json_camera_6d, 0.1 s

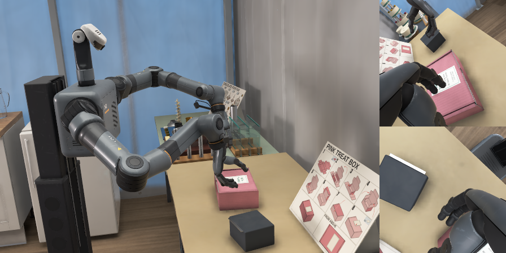R 178 181 1500, 82 51 28, -56 82 15, 50, tips 17 13 124, 27 79 125, 6 80 125, -16 80 121. L 130 72 1824, 7 92 39, -20 -37 91, 79, tips 16 1 124, 28 -94 125, 6 -94 125, -17 -94 121. Base. Camera 1562, -6 -96 -28
{"right": {"position": [0.178, 0.181, 1.500], "rotation": [0.153, 0.273, -0.950, -0.556, 0.818, 0.146], "gripper": 0.050, "thumb": [0.017, 0.013, 0.124], "index": [0.027, 0.079, 0.125], "middle": [0.006, 0.080, 0.125], "ring": [-0.016, 0.080, 0.121]}, "left": {"position": [0.130, 0.072, 1.824], "rotation": [-0.976, 0.145, -0.162, -0.205, -0.370, 0.906], "gripper": 0.079, "thumb": [0.016, 0.001, 0.124], "index": [0.028, -0.094, 0.125], "middle": [0.006, -0.094, 0.125], "ring": [-0.017, -0.094, 0.121]}, "base": [0.000, 0.000, 0.000]}

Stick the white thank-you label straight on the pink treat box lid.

{"done": true}
